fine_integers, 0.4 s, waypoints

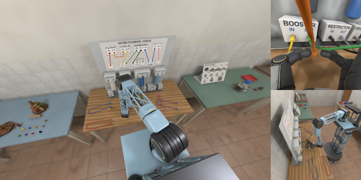R 737 70 856, 92 -35 -20, -34 -94 9, 24, tips 0 -25 158, 30 125 157, 0 23 160, -30 119 162. Base. Head -16 50. Camera 14 182 1892, 62 -18 -77, -28 -96 0
73739,7030,85591,22177,-3064,17788,2414,0,-2487,15806,3034,12493,15668,0,2257,15983,-3034,11891,16201,0,0,0,-2789,8726

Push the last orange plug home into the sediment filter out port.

73525,7359,85368,22169,-3069,17784,2406,0,-2468,15801,3034,12492,15669,0,2254,15991,-3034,12432,15653,17,0,3,-2784,8724
